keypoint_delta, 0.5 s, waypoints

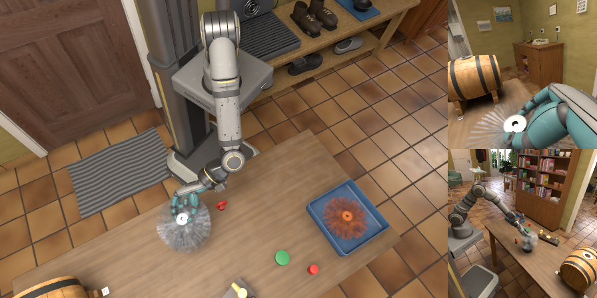R -112 776 216, -16 61 -78, -98 -1 20, 15, tips 13 19 105, 13 56 105, 6 38 53. Base. Camera 956, 0 87 49, 100 0 0

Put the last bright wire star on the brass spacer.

R499511501487499502516499496t501514497i502488497m500499501 B500500500
